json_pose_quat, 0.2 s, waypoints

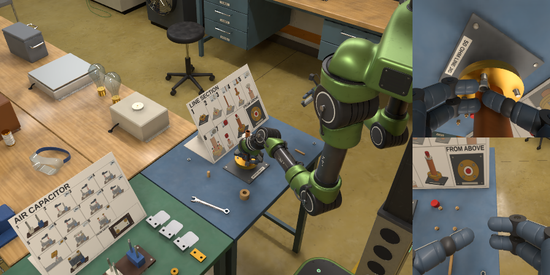R 472 -318 1081, 64 6 -77, 9 -100 0, 15, tips 0 -17 129, 12 16 130, -12 16 131. L 505 29 958, 18 -28 -94, 89 45 4, 2, tips 0 10 129, 12 -11 131, -12 -7 130. Base. Camera -233 1056 2200, 52 -54 -66, -74 -67 -4
{"right": {"position": [0.472, -0.318, 1.081], "rotation": [0.017, -0.939, -0.041, -0.342], "gripper": 0.015, "thumb": [0.000, -0.017, 0.129], "index": [0.012, 0.016, 0.130], "middle": [-0.012, 0.016, 0.131]}, "left": {"position": [0.505, 0.029, 0.958], "rotation": [0.155, 0.518, 0.838, -0.072], "gripper": 0.002, "thumb": [0.000, 0.010, 0.129], "index": [0.012, -0.011, 0.131], "middle": [-0.012, -0.007, 0.130]}, "base": [0.000, 0.000, 0.000]}

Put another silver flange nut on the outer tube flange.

{"right": {"position": [0.472, -0.318, 1.080], "thumb": [0.000, -0.016, 0.129], "index": [0.012, 0.016, 0.131], "middle": [-0.012, 0.016, 0.130]}, "left": {"position": [0.506, 0.030, 0.950], "rotation": [0.155, 0.519, 0.837, -0.072], "gripper": 0.000, "thumb": [0.000, 0.008, 0.128], "index": [0.012, -0.009, 0.130], "middle": [-0.012, -0.007, 0.129]}, "base": [0.000, 0.000, 0.001]}
